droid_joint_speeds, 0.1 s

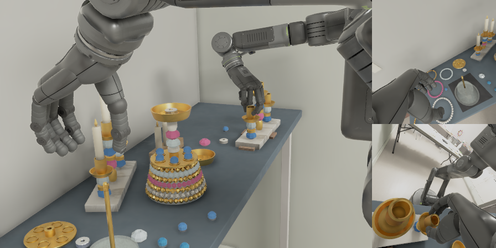R joints 68 59 -75 69 105 -111 -139, 382 -430 118, 0 0 -100, -87 49 0, 25, tips 15 26 125, 24 66 125, 6 66 126, -10 40 66, -22 39 60. L joints 48 117 -42 119 113 -50 13, 328 434 336, 0 -20 -98, -100 0 0, 47, tips 15 -16 124, 21 -78 126, 4 -78 125, -12 -78 122, -27 -80 109. Torso joints 362. Base. Camera 13 841 518, 40 -86 -32, -91 -41 -5

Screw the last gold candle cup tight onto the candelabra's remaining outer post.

[-0.25, 0.28, 0.27, 0.01, 0.50, 0.58, 1.16, 0.91, 0.009, 0.081, -0.018, 0.001, -0.030, -0.009, 0.000, -0.036, -0.017, 0.000, 0.000, -0.021, 0.008, 0.000, -0.020, 0.00, 0.00, 0.00, 0.00, 0.00, 0.00, 0.00, 0.50, 0.000, 0.000, 0.000, 0.000, 0.000, 0.000, 0.000, 0.000, 0.000, 0.000, 0.000, 0.000, 0.000, 0.000, 0.000, 0.000, 0.000, 0.000, 0.00]
